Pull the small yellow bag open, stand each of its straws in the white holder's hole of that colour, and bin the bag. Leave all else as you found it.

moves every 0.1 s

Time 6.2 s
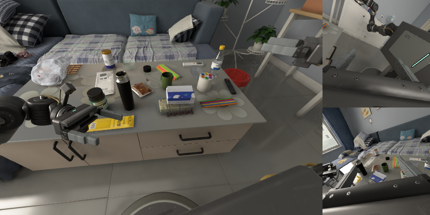C545 R586536358425507566566510574110e649583281 L467574303597507476479465409110e369592266

hold
R500498500 L500498500
R500492500e500492500 L500492500e500493500
R500484500e500485500 L500485500e500484500
R500477499e500478500 L500478499e500478500
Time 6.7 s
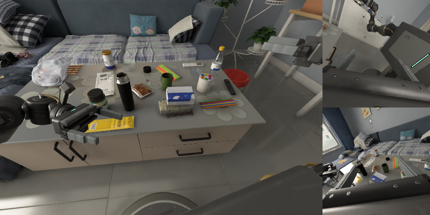C545 R586535358425507566566510574110e649583281 L467574303597507475479465409110e369592266

R500474500e501474501 L500473499e500476501
R500474500e501474501 L500473500e500476501
R500476500e500477500 L500476500e500477500
R500477500e500477500 L500477500e500477500
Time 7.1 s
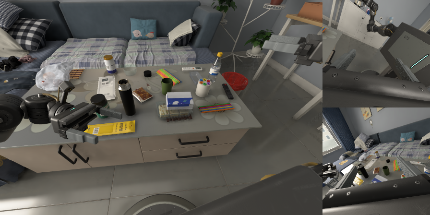C545 R586534358425507566566510574110e649582281 L467572303597507476479465409110e369591266

R499477500e500477500 L500477500e500478500
R499478500e500478500 L500478500e500478500
R500479500e500479500 L500479500e500479500
R500479500e500480500 L500479500e500479500
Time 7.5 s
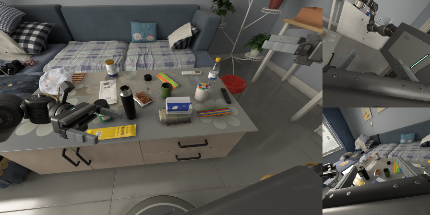C545 R586534358425507566566510574110e649582281 L467572303597507475479465409110e369591266

R500480499e500480500 L500480500e500480500
R500482499e499482499 L500482500e500481499
R500488500e498488498 L500488500e500484498
hold
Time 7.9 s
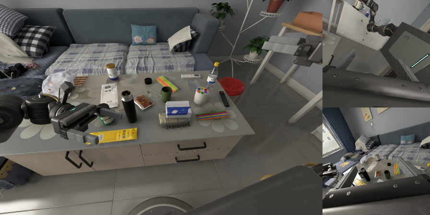C545 R586535358425507566566509574110e649583281 L467573303597507476479465409110e369592266

hold
hold
hold
hold
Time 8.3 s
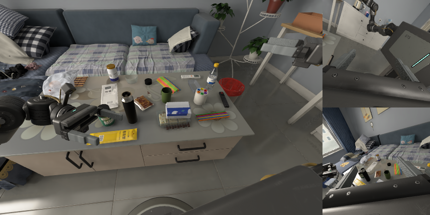C545 R586536358425507566566510574110e649583281 L467574303597507476479465409110e369592266

R481518502500500498460 L500515508493490495460
R461537504500500495460 L500530518485480489460
R450547505500501494460 L499540523481475486460
R450546505500501494460 L498540523482475486460
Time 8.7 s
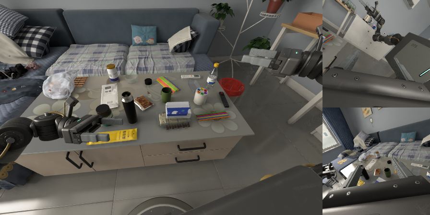C545 R573548359426511566567506574077e647588281 L468584308600493497494452413083e371606253

R450546504500500495460 L498540521482475487460
R448544502500500494460 L497541521481475486465
R446539500499498493460 L496540519482475487500
R446535498497497493466 L496541516483476487500
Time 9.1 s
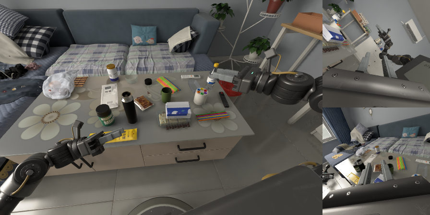C545 R552566360427518566567501574020e645588286 L467600317592479534511431429034e379624233

R450530497496495493500 L495538513484478488500
R452526496495494493500e480493544 L495537510485479489500
R453523495495494492500e465508551 L495535509486480490500
R446524494494493491500e451514560 L495540508484478489500
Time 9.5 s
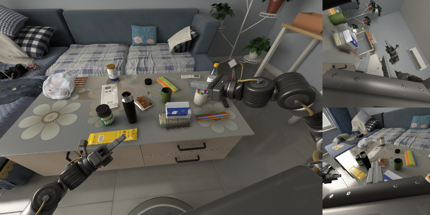C545 R532577359425529559561499579000e636587304 L464616321573476564517415449034e392635217

R440525492494493491500e440511562 L494545508482477487500
R437526491493492490500e436503559 L494549507482476487500
R437526489493492490500e440491552 L495549507483476488500
R438527487493492490500e444480546 L497550505485478489500
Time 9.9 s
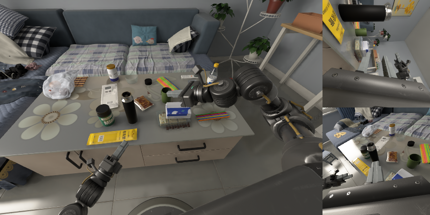C545 R507588355424544547552499585000e612589327 L462635324545484588513404477034e413643202

R441528484493494490500e444473541 L499550504486480489500
R447528482491499488500e435460540 L500551503486481490500
R453526481489505486500e428445540 L501546503487483491500
R459525480489508485500e422436532 L500528501492490495500
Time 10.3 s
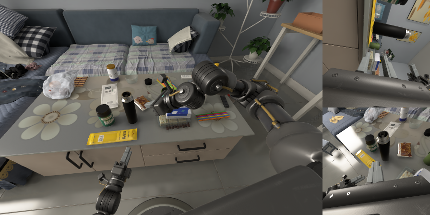C545 R484599348431561539551502586000e586573343 L462655326518498598502400498034e435646197

R462526478490509484500e415434521
R463526477490509484500e414438507
R464525476490510485500e416445496
R464525475489510485500e419450486
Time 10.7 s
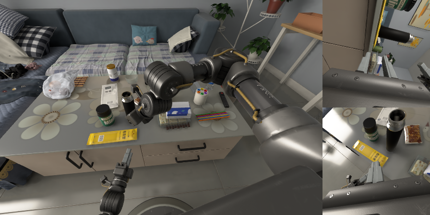C545 R468610339451579537562501579000e551549348 L462658326515500599500400500034e438646196

R467524476490508486500e428461480
R479514485494505491500e457477485
hold
L501500500500500500500
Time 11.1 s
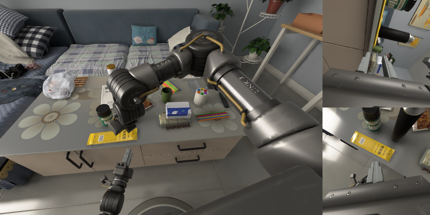C545 R459616333465588533568499573000e532538342 L462657326515500599500400500034e438646197

hold
R499500499500500500540
R493508503499493499540e503506502 L503500503
R483520508499481498540e508516505 L508501508500501500500
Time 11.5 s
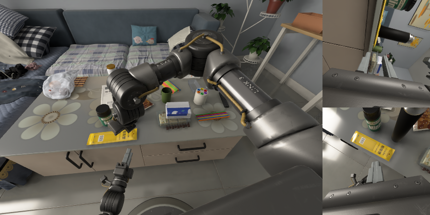C545 R458617333464588532566499575000e532539342 L462658326515500599500400500034e438646197

R477529512499473497540e509525506 L511502511500502500500
R474531512499470497540e504528504 L512503511500502500500
R474530511499470497540e497525501 L509502508501502500500
R475530511499471497540e489520497 L505501504e503501505
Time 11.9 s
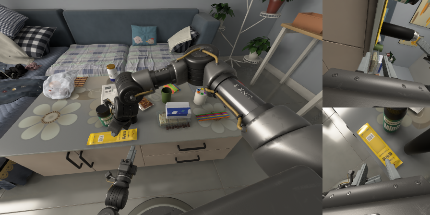C545 R448630338460590515531499595056e533549344 L467659330518500598500400500034e440646201

R478531512499473497540 Le502503500
R483533511499476497533
R488531511499481498500
R493532510499487499500
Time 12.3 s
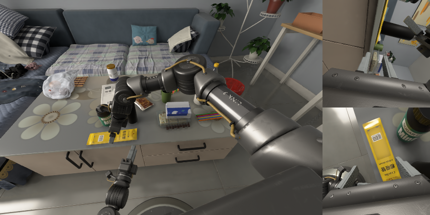C545 R441642343461592500498500600104e526556341 L467658331518500598500400499034e440646202

R496532510500491499500
R497531510500493499500
R499523508500495500500
R500511504
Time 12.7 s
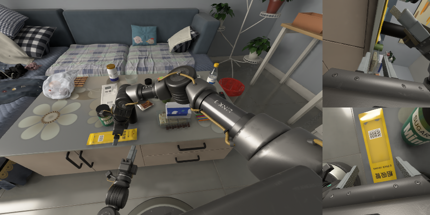C545 R440654346463593495487501599104e521563338 L467658331518500598500400500034e440646202

R501502501501499500500
R500499500
R500499500500500500500
R500500500
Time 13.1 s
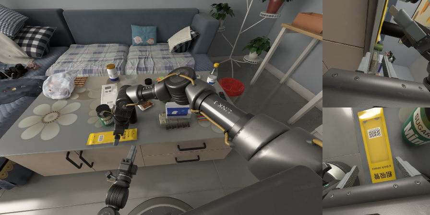C545 R440654347463593495486500599104e521564338 L467658331518499598500400499034e440646202

R500502500
R500511501
R501518501500501500500
R501515496500503500500
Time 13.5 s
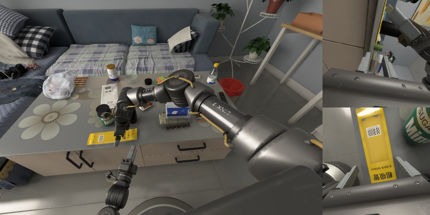C545 R440658347463593495487500599104e520567337 L467658331518499598500400499034e440646202

R501506490500505500500
R500501485500508500500
R500500483500511500500
R499500481500513500500
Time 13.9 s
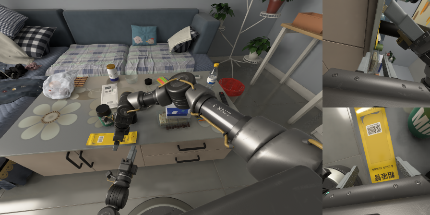C545 R440660342462593499498500600104e522569338 L467658331518499598500400499034e440646202

R498500481500514500500
R498500483500512500500
R498500486500510500500
R499500492
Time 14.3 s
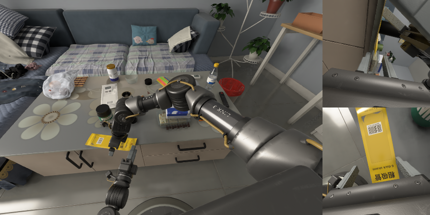C545 R439660335463593506515500599104e521570337 L467658331518499598500400499034e440646202

R499500497500502500500
hold
hold
hold
R500500499500501500500 L501500504
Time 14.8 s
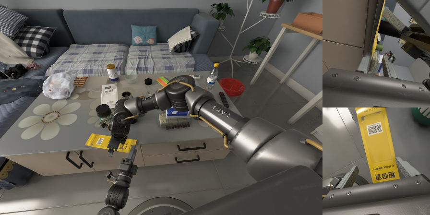C545 R439660334463593507517500599104e521571337 L467658331518499598500400499034e440646202

R499500497500502500500 L501501508
R499500496499502500500 L502501511499501500500
R499500496499502500500 L501501510
L501501506
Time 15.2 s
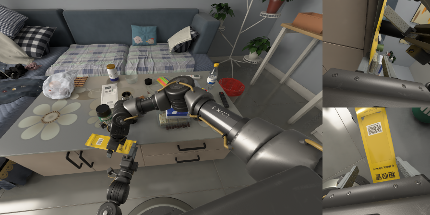C545 R439660333463593507520501598104e521571336 L468659335519500598500400500034e440647205

hold
hold
hold
R500483501 L499500500500500500466
R502466502501501501500
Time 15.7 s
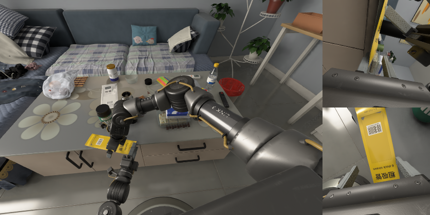C545 R439658333463593507520501598104e521570337 L468659335519500598500400500034e440647206

R507454506502502505500 L499499500
R514452508504502511500
R522450512506503518500
R527450513508505522500
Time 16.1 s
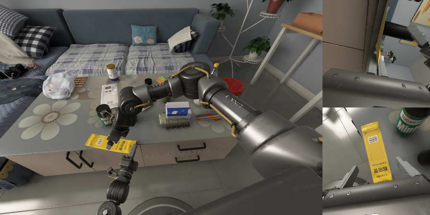C545 R444639336451586514523498597104e535561344 L467659335519500598500400500002e440647206

R529450514508506524500
R528452513508505526500e575506508
R526457513509505527500e574521500
R525460514510506528500
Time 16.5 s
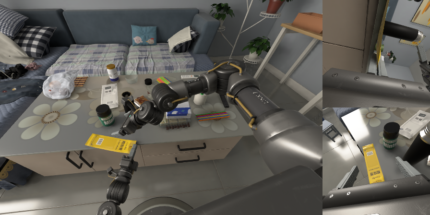C545 R455619342426561527532496595104e565563348 L467659335519500598500400500002e440647206

R524462513510506528500
R521462513510506528500
R509463510510506527500
R496464506509506524500
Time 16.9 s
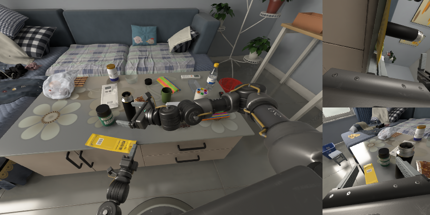C545 R462603346412526540540497591104e586583340 L467659335519500598500400500002e440647206

R485468502508506521500
R480473500506505517500e475538487
R486484499504503511500e480523492
R494493500
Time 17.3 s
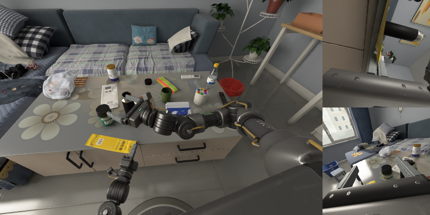C545 R456593346411502546546499589104e580598336 L467659335519500598500400500002e440647206

R499500500
hold
hold
hold
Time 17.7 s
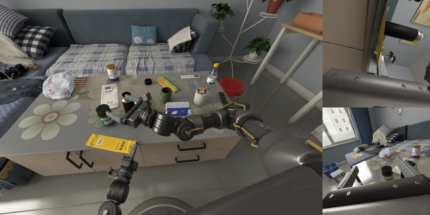C545 R456593346411501547546499589104e579598335 L467659335519500598500400500002e440647206

hold
hold
hold
hold
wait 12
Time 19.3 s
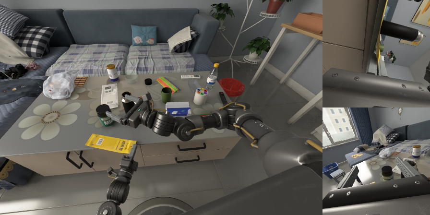C545 R456593346411501546546499589104e579598335 L467659335519500598500400500002e440647206

hold
hold
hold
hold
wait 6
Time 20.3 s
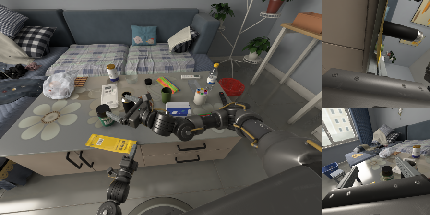C545 R456593346411501546546499589104e579598335 L467659335519500598500400500002e440647206

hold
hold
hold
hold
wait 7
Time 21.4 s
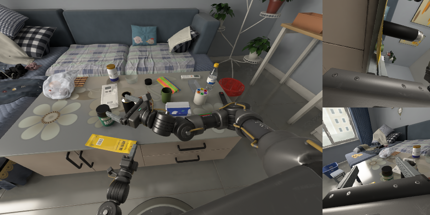C545 R456593346411501546546499589104e579598335 L467659335519500598500400500002e440647206

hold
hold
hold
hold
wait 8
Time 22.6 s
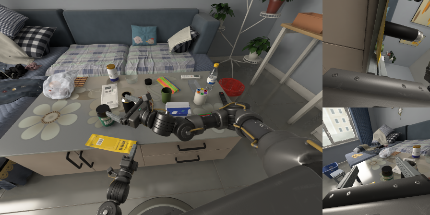C545 R456593346411501546546499589104e579598335 L467659335519500598500400500002e440647206

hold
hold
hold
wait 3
R500500500500500500488 L499493500498500487500
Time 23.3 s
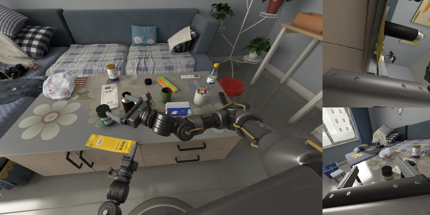C545 R456593346411501546546499589104e579598335 L467659335519500598500400500002e440647206

L498485501496500474500
L496477501493500462500
L493469502491501449500
L500500500500500500500
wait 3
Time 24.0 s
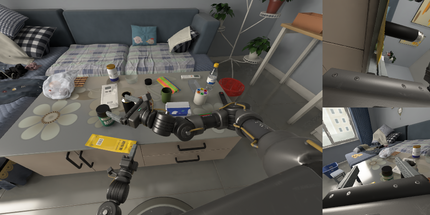C545 R456593346411501546546499589101e579598335 L467659335519501598499400501002e440647206

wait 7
R500500500500500500504
hold
hold
hold
hold
hold
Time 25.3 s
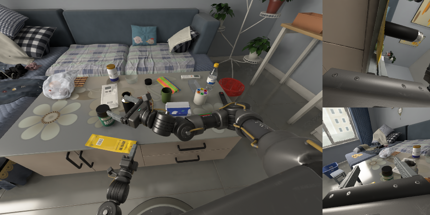C545 R456593346411501546546500589095e579598335 L467659335519500598499400501002e440647206

hold
L500498500499500497500
L500495499499500493500
L500492499498500489500
L499490499497500485500
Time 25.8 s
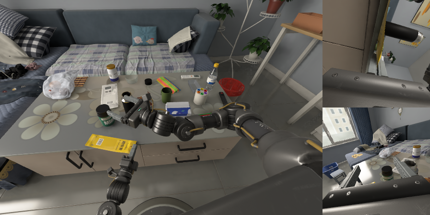C545 R456593346411501546546500589093e579598335 L467659335519500598498400501002e440647206

L499487499497500481500
L499485498497500479500
L499484498497500478500
hold
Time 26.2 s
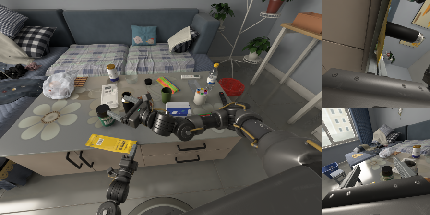C545 R456593346411501546546499589093e579598335 L467659335519501598496400502002e440647206

L500500500500500500500
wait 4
L500500500501500501508
hold
hold
